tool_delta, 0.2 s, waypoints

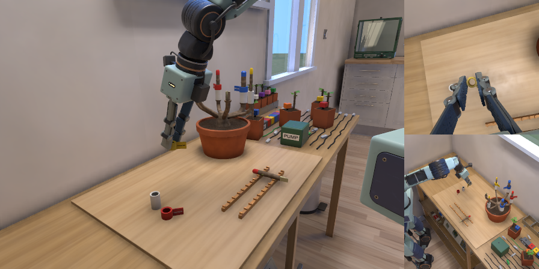R -83 214 588, -31 93 22, 59 0 81, 21. Camera 376, -1 33 94, 100 4 0

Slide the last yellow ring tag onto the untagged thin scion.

R501544470495500509497
